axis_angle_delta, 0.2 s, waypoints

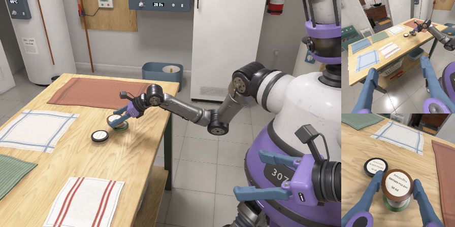R 400 -647 59, 66 -50 -57, -61 -80 0, 69. L 409 67 329, 25 -86 -46, -94 -32 9, 100. Camera 770 301 730, -48 -69 -55, -82 57 0

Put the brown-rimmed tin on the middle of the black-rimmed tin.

right position: 2.2 0.5 0.3; rotation: 0.00 0.00 1.00 2.0; gripper: 6.0
left position: 0.0 0.0 0.0
